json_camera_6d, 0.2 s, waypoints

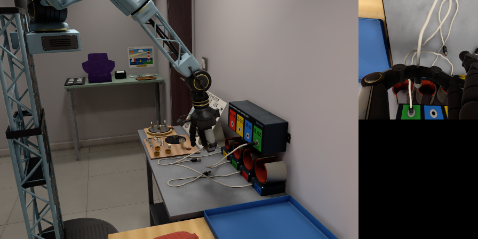R 111 114 1207, 16 92 35, -27 -30 91, 0, tips 0 -11 157, 30 93 177, 0 6 159, -30 93 177. Camera 668, -2 -95 -32
{"arm": {"position": [0.111, 0.114, 1.207], "rotation": [-0.949, 0.243, -0.200, -0.270, -0.302, 0.914], "gripper": 0.000, "thumb": [0.000, -0.011, 0.157], "index": [0.030, 0.093, 0.177], "middle": [0.000, 0.006, 0.159], "ring": [-0.030, 0.093, 0.177]}}

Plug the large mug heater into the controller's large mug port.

{"arm": {"position": [0.149, 0.098, 1.241], "rotation": [-0.947, 0.245, -0.208, -0.278, -0.301, 0.912], "gripper": 0.000, "thumb": [0.000, -0.004, 0.153], "index": [0.030, 0.091, 0.177], "middle": [0.000, -0.006, 0.152], "ring": [-0.030, 0.092, 0.178]}}
